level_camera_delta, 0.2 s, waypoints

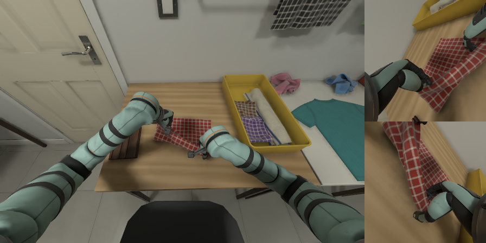R 87 527 227, 2 97 -24, -6 24 97, 41, tips 13 14 104, 18 67 105, 4 68 105. L -61 455 306, -5 99 -9, -44 -10 -89, 0, tips 11 -45 100, 17 -36 101, 6 -49 106. Base. Head 0 46. Camera 550, 0 81 59, 100 0 0

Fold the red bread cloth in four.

R501499498503501501494t500503500i500495500m500495500 L500500500t506481488i499510493m499514493 B500500500
